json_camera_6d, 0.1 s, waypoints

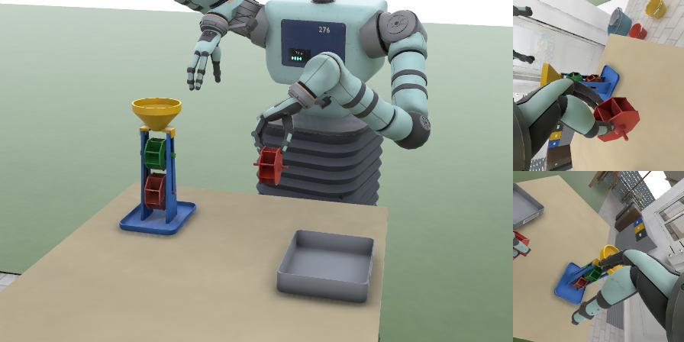R -111 -201 1469, -2 95 32, -44 28 -86, 81, tips 13 -10 103, 18 89 104, 3 90 105. L 35 -50 1433, -12 99 -9, 97 10 -22, 30, tips 12 -17 104, 18 -60 105, 4 -60 105. Base. Camera 1366, 3 -95 -31
{"right": {"position": [-0.111, -0.201, 1.469], "rotation": [0.899, 0.158, -0.409, -0.437, 0.275, -0.856], "gripper": 0.081, "thumb": [0.013, -0.010, 0.103], "index": [0.018, 0.089, 0.104], "middle": [0.003, 0.090, 0.105]}, "left": {"position": [0.035, -0.050, 1.433], "rotation": [0.209, 0.115, 0.971, 0.971, 0.097, -0.221], "gripper": 0.030, "thumb": [0.012, -0.017, 0.104], "index": [0.018, -0.060, 0.105], "middle": [0.004, -0.060, 0.105]}, "base": [0.000, 0.000, 0.000]}

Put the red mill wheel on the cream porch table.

{"right": {"position": [-0.111, -0.201, 1.469], "rotation": [0.899, 0.159, -0.409, -0.438, 0.274, -0.856], "gripper": 0.081, "thumb": [0.013, -0.010, 0.103], "index": [0.018, 0.089, 0.104], "middle": [0.003, 0.090, 0.105]}, "left": {"position": [0.037, -0.033, 1.437], "rotation": [0.204, 0.116, 0.972, 0.972, 0.093, -0.215], "gripper": 0.016, "thumb": [0.015, -0.044, 0.096], "index": [0.017, -0.042, 0.100], "middle": [0.004, -0.050, 0.102]}, "base": [0.000, 0.000, 0.000]}
